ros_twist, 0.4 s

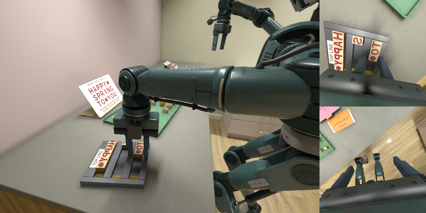R 394 -136 277, 0 0 -100, 0 -100 0, 110. L 315 562 33, 1 0 -100, -79 -62 -1, 33. Base. Camera 60 784 338, 57 -70 -43, -77 -64 3

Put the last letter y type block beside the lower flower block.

right_twist: {linear: {x: 0.000, y: 0.000, z: 0.000}, angular: {x: 0.00, y: 0.00, z: 0.00}}
right_gripper: {position: 0.110}
left_twist: {linear: {x: 0.044, y: -0.063, z: 0.092}, angular: {x: 0.00, y: 0.00, z: 0.00}}
left_gripper: {position: 0.033}
cmd_vel: {linear: {x: 0.000, y: 0.000}, angular: {z: 0.000}}
